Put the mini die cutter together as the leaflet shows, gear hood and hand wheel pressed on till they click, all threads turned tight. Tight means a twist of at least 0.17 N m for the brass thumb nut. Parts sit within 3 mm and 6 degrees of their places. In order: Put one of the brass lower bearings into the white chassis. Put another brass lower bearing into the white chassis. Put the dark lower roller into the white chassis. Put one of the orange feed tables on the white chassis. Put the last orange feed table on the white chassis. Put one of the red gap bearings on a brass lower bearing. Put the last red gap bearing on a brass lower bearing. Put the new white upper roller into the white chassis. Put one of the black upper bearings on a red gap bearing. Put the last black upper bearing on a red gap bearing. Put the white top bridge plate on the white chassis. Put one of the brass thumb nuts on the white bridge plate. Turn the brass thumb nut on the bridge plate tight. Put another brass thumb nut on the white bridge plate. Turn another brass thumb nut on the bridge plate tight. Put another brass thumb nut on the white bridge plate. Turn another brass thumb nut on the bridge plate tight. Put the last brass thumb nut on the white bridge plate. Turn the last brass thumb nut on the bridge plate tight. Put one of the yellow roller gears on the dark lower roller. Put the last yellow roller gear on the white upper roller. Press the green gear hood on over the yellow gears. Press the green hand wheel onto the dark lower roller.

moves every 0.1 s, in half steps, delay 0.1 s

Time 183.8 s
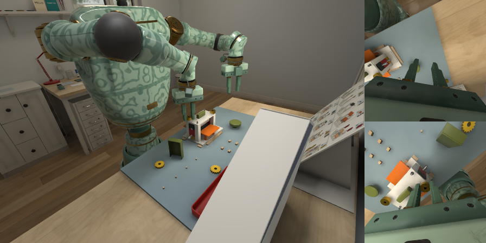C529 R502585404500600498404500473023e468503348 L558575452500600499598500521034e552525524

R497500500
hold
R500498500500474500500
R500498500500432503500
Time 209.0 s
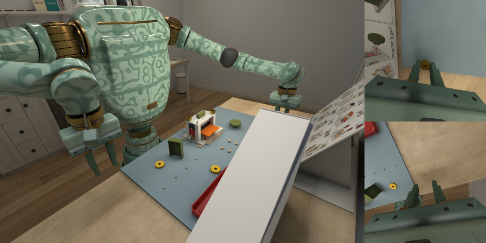C529 R447575329500600500426500432034e377504323 L605602422500600500429500571023e557538474

L409456504500436500500
L398464505500428503500
L394468507500424503500
L393466505500424503500
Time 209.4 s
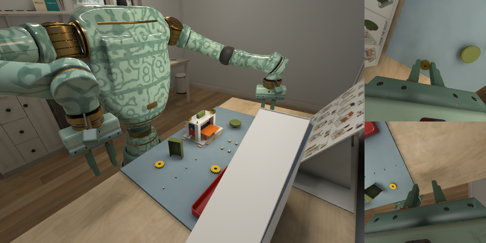C529 R447575329500600500426500432034e377504323 L586594423501600500405501532023e558538488

L393466505500424503500
L393466505500424503500
L393466505499424502500
L393468505499424502500
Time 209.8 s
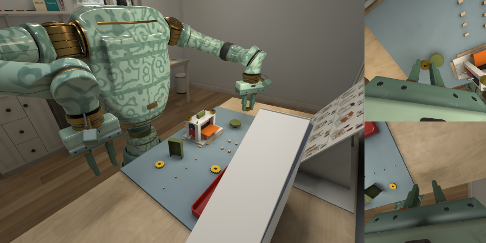C529 R447575329499600500426500432034e377504323 L565586424500600500402500478023e559534496

L393466505499424502500
L393466505500424503500
L394466503499424504500
L394466503498424503500
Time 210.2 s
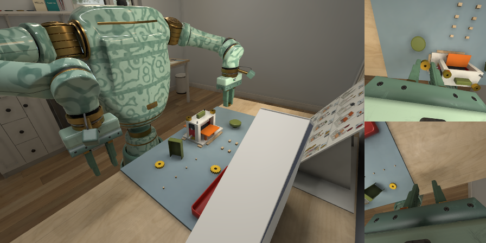C529 R447575329499600500426500432034e377504323 L546580425500600500423500436023e561529496

L399468504499428502500
L406476504499434502500
L430498502500452503500
L458518500499470502500
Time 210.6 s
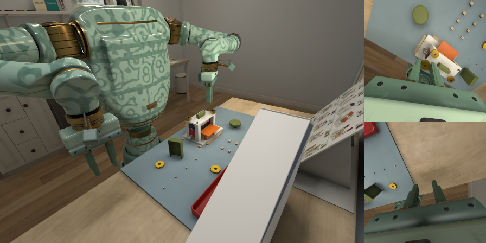C529 R447575329499600500426500432034e377504323 L523574426499600499468499405023e563523489

L480518500499486502500
hold
L500500500
hold
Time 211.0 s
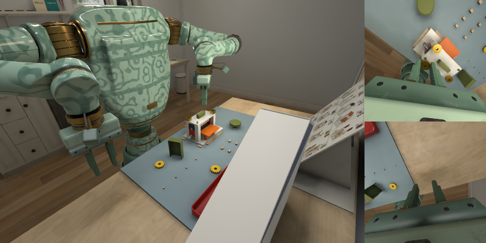C529 R447575329500600500426500432034e377504323 L519577426499600499477498403023e563525486

L500502500
L500512500503500500500
L498524499
L498526499e493524500
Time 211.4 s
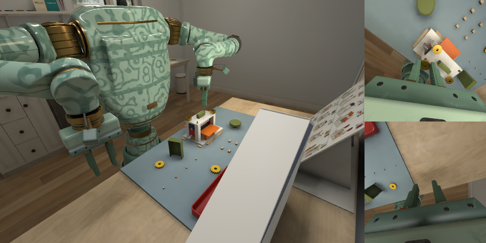C529 R447575329500600500426500432034e377504323 L520579426499600500477500403023e562525486

L498522499
L500516500500500500500
L499512502
L499508502
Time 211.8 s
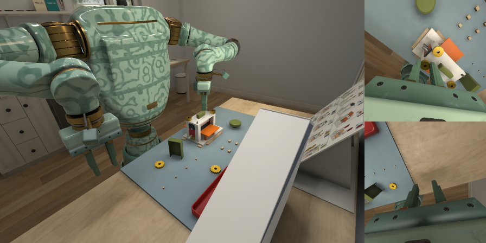C529 R447575329500600500426500432034e377504323 L519583426498600500477500403023e561529486

L500502500
hold
hold
L500502500500544500500
L500502500500588500500
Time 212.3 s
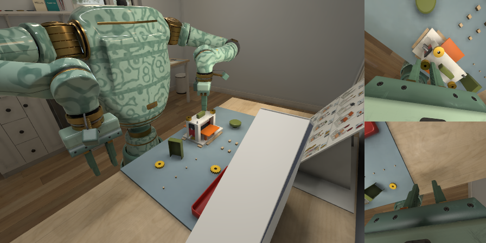C529 R447575329500600500426500432034e377504323 L519583426498600500477500403023e561530486

L500502500500608500500e493520503
L500502500500610500500
L500502500500612500500
L500502500500612500500e492522504
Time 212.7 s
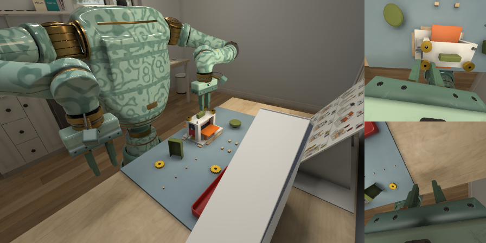C529 R447575329500600500426500432034e377504323 L519584426499600501415499447023e560533486

L500502500500610500500
L500502500499610502500
L500502500499612502500
L500502500500612500500e489524505
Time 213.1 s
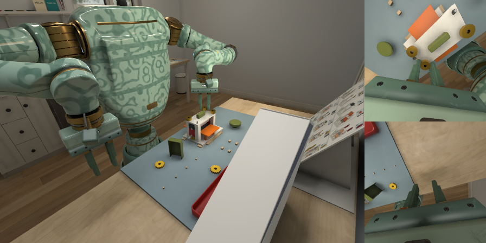C529 R447575329500600500426500432034e377504323 L519584426499600500403499523023e559536487

L500502500500610500500
L500502500499610502500
L500502500500612500500e488524503
L500502500500612500500
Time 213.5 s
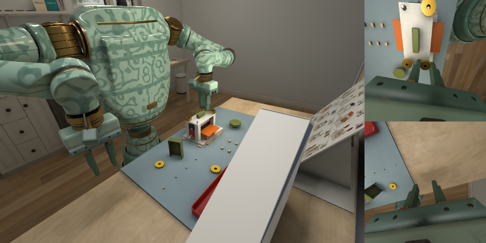C529 R447575329500600500426500432034e377504323 L519584426499600500440499580023e557540487

L500502500499612502500
L500502500499610502500e485526504
L500502500500610500500
L500502500498612499500
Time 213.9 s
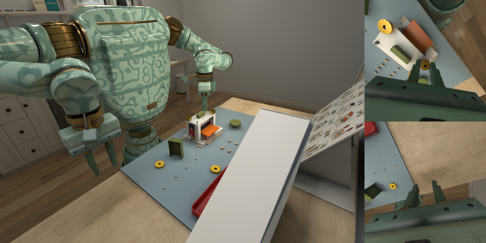C529 R447575329500600500426500432034e377504323 L519584426498600500524500597023e554545488

L498502499499612502500e480530503
L498502499499612502500e484522501
L498502499499610502500
L498502499499610502500e499504502
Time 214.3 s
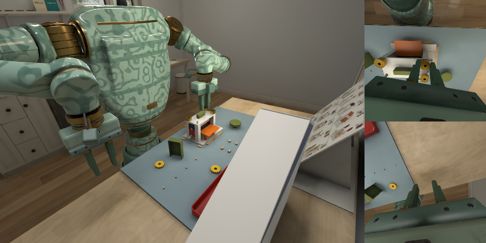C529 R447575330500600500426500432034e377504323 L519584426498600500586501551023e552549488

L498502499499612502500
L498502499499612502500e499502502
L498502499499612502500e500498503
L498502499499610502500
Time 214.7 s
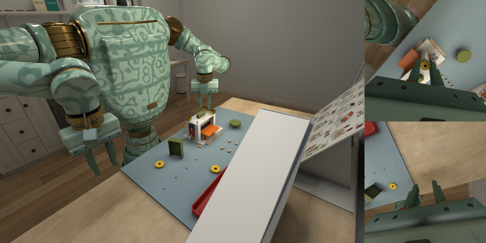C529 R447575330500600500426500432034e377504323 L519584426499600500597501475023e551549488

L498502499499610502500
L498502499499604502500
L498502499499568502500
L498502499499528502500
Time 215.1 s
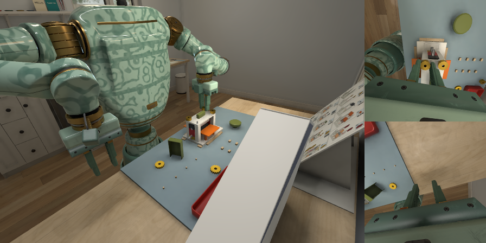C529 R447575330500600500426500432034e377504323 L520584426499600500554501416023e550551488

hold
hold
L498502499502500501510
L498502499502500501509
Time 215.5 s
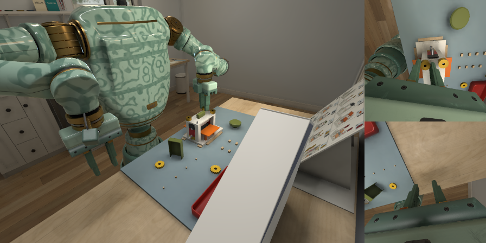C529 R447575330500600500426500432034e377504323 L520584426499600500550501413023e550552488

hold
hold
L499498502498492499500
L499498502498456499500
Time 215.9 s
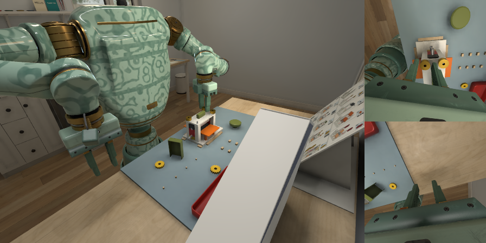C529 R447575329500600500426500432034e377504323 L519584426498600501550502413032e550552488

L500500500500416500500
L500500500500394500500e516478502
L502498501500388500500
L500498500500388500500
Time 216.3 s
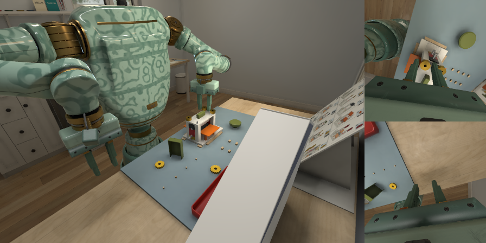C529 R447575329500600500426500432034e377504323 L519584426499600500590501457032e552548488

L500500500500388500500e512480501
L499500502500388500500
L499498502500388500500
L500498500500388500500e511482498
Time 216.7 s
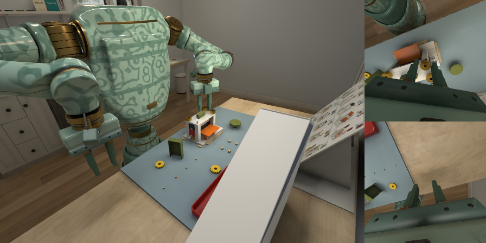C529 R447575329500600500426500432034e377504323 L519584426498600500593502536032e555544488

L500498500500388500500
L499500502500388500500
L500498500500390500500
L500500500500390500500e507484497
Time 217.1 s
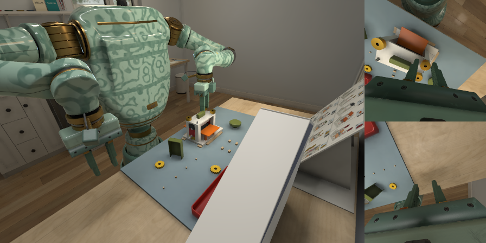C529 R447575329500600500426500432034e377504323 L519584426499600499539501592032e557539488

L500500500500388500500
L499500502502388501500
L500498500500388500500e508484496
L500498500501388498500
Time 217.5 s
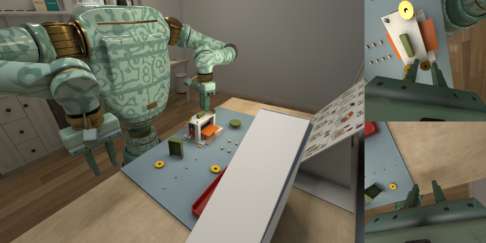C529 R447575329500600500426500432034e377504323 L519584426498600500461500592032e559535487

L499498502500388500500
L500498500500388500500
L500500503500388500500e504488498
L500500500502390501500
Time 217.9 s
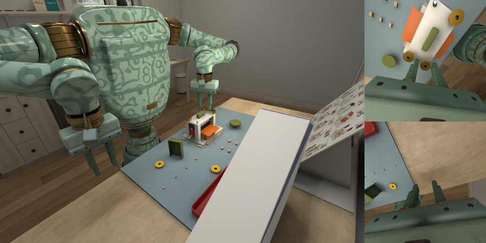C529 R447575329500600500426500432034e377504323 L520584426500600500406500535032e561531486

L499500502500390500500
L500498500500388500500
L499498502500388500500e503488500
L500500500500388500500
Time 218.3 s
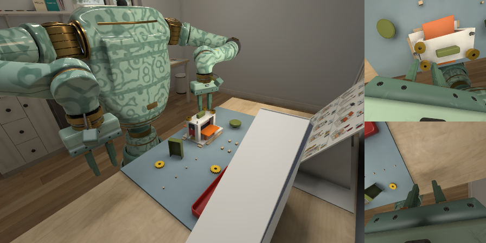C529 R447575329500600500426500432034e377504323 L519584426499600500406499467032e562528485

L500500500500396500500
L500500500500434500500
L499498502500474500500
hold
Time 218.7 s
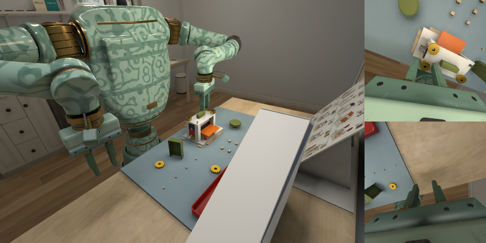C529 R447575329500600500426500432034e377504323 L520584426499600501449500414032e562526485

hold
L500500500500500500468
hold
hold
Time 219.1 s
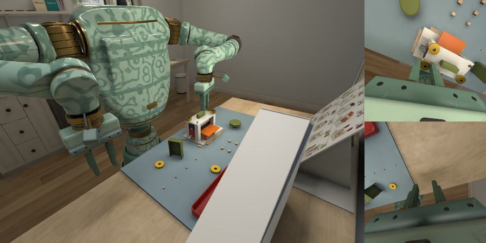C529 R447575329500600500426500432034e377504323 L519584426499600501450500413023e562526485

hold
L500500500500508500500
L500500500500544500500
L500500500500582500500
L500500500500604500500e496518502
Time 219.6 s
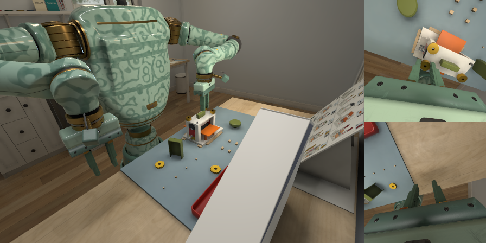C529 R447575329500600500426500432034e377504323 L519584426499600501440500420023e562526485

L500500500500608500500
L500500500500608500500
L500500500500608500500
L500500500500608500500e492518504
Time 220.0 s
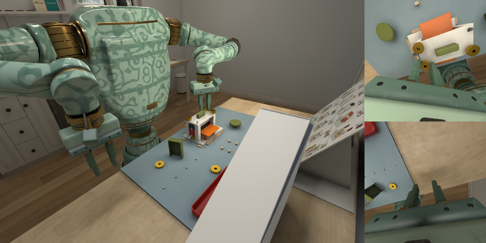C529 R447575329500600500426500432034e377504323 L519584426499600500401499484023e561529485

L500500500500608500500
L500500500500606500500
L500500500500608500500
L500500500500608500500e493520503
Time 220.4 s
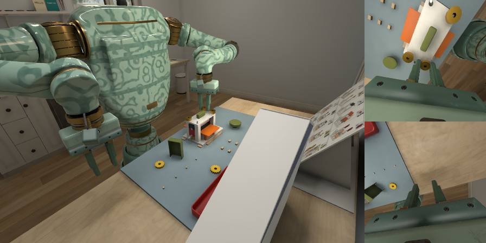C529 R447575330500600500426500432034e377504323 L519584426500600500418500557023e560532486

L500500500500608500500
L500500500502608501500
L500500500502608501500e490518503
L500500500500608500500
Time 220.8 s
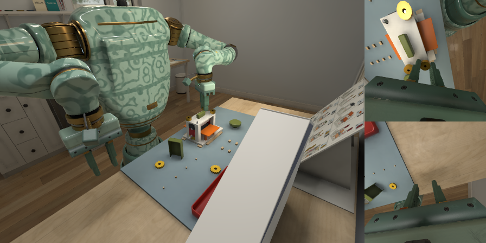C529 R447575329500600500426500432034e377504323 L519584426499600500482500598023e559536487

L500500500500608500500
L500500500500608500500
L500500500500608500500e490522500
L498500499500608500500
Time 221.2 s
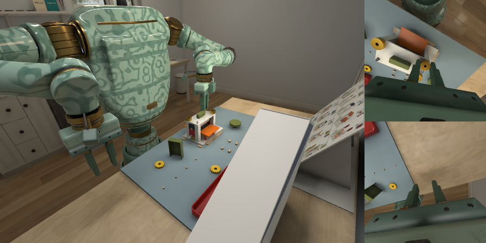C529 R447575329500600500426500432034e377504323 L519584426499600500556501583023e557539488

L498500499500608500500
L498500499500608500500e487522501
L498500499500606500500
L498500499500608500500
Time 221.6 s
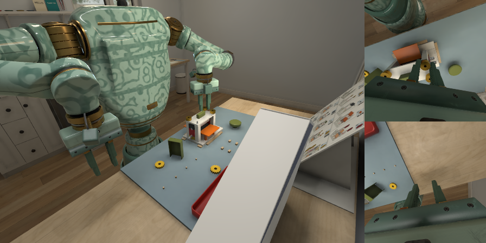C529 R447575330500600500426500432034e377504323 L519584426499600500598501520023e555544488

L498500499502608501500e484524498
L498500499502608501500
L498500499500608500500
L498500499499608502500
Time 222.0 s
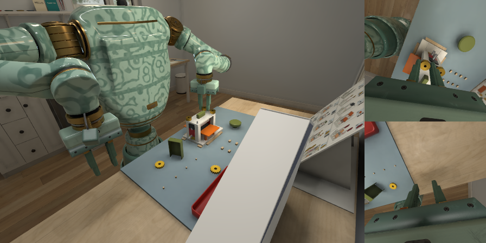C529 R447575329500600500426500432034e377504323 L520584426499600501584501446023e552548488

L498500499500600503500e481528499
L497500500500564500500
L497500500500526500500
hold
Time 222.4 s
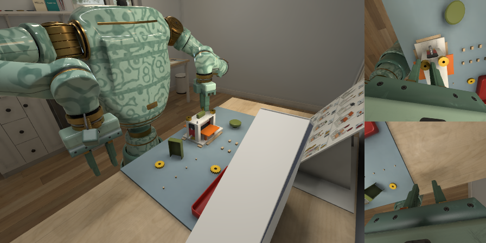C529 R447575329499600500426500432034e377504323 L520584426499600501533501406023e549553488

hold
L497500500500500500510
L497500500499500502509
hold
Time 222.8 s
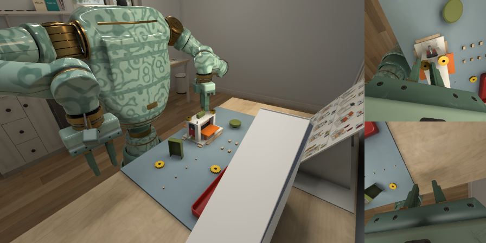C529 R447575329500600500426500432034e377504323 L519584426499600501531501405033e549553488

hold
L500500500500492500500
L500500500500454500500
L500498500501414498500
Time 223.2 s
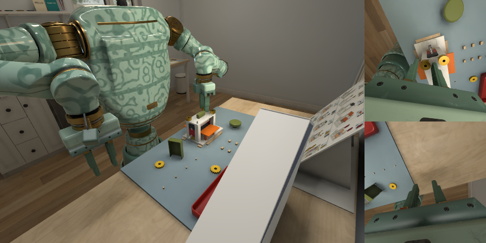C529 R447575329500600500426500432034e377504323 L519584426499600500533501405032e549553488

L500498500501394498500e518474498
L500500500500388500500
R499500502 L499500502499388502500
L502498501498388499500e514478500
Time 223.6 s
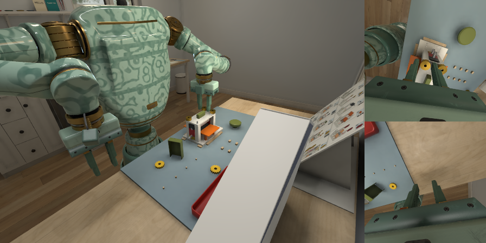C529 R447575329500600500426500432034e377504323 L519584426499600501585501448032e552548488

L500498500498388499500
L500500500500388500500
L499498502500390500500
L499498502500390500500e510482497
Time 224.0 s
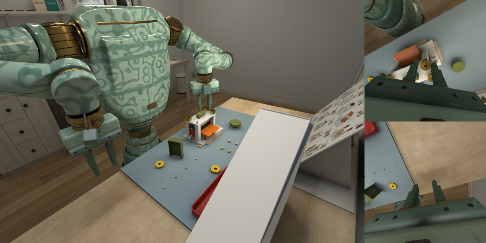C529 R447575330500600500426500432034e377504323 L519584426499600500597501526032e555543488

L500498500500388500500
L500500500500388500500
L500500500500388500500e508484499
L499500502498388499500
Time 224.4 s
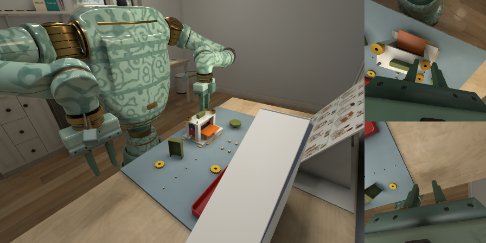C529 R447575330500600500426500432034e377504323 L519584426499600500548501588032e558539487

L500498500498388499500
L500498500500390500500
L500498500500388500500e506484495
L500500500500388500500
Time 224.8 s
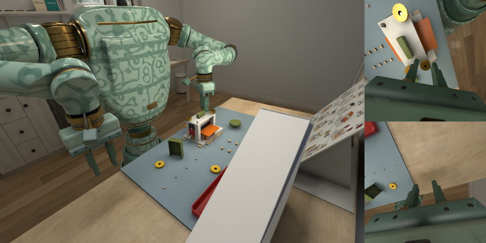C529 R447575330500600500426500432034e377504323 L519584426499600499471500596032e559535487

L499500502500388500500
L499498502500388500500
L499498502500388500500e505486496
L500500500500390500500
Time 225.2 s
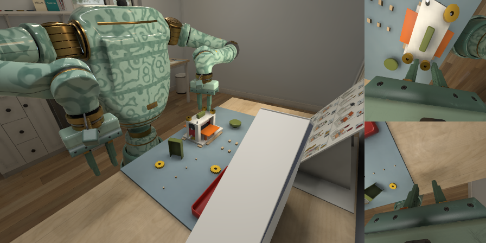C529 R447575330500600500426500432034e377504323 L519584426500600500410500545032e561531486

L500500500500390500500
L500498500500388500500
L500498500500388500500e504488498
L499500502500396500500
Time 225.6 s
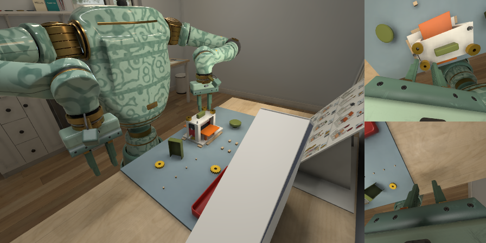C529 R447575330500600500426500432034e377504323 L519584426500600501406500467032e562528485

L499500502500432500500
hold
hold
hold
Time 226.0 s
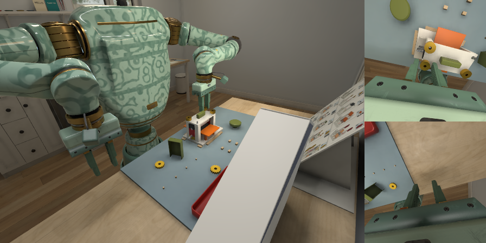C529 R447575330500600500426500432034e377504323 L519584426499600501433500425032e562527484

L500500500498500499468
hold
L499498502500500500500
L499498502
hold
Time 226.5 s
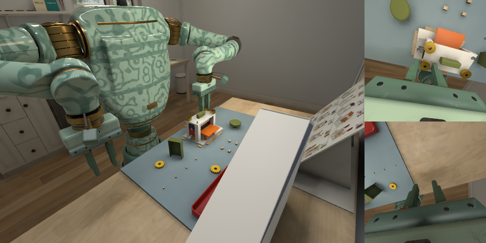C529 R447575330500600500426500432034e377504323 L519584426500600501433500425032e562527484

hold
L500500500500524500500
L500500500500568500500
L500500500500600500500
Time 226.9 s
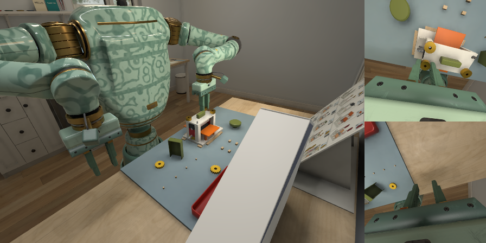C529 R447575330500600500426500432034e377504323 L519584426499600501429500429023e562527485

L500500500500610500500e494520505
L500500500500612500500
L500500500502614501500
L500500500502614501500
